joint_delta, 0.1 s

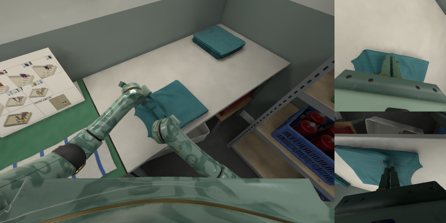R joints 11 0 -50 102 128 109 148, 378 -1 879, 48 -2 -88, -62 70 -36, 4. L joints 29 13 -39 83 27 -79 102, 557 129 876, 58 -2 -81, 52 -76 39, 4. Torso joints 432. Base. Head 0 58. Camera 106 0 1454, 53 0 -85, 0 -100 0

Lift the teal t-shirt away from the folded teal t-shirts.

R495491484473477484515496 L481519498505486554495502 B500500500
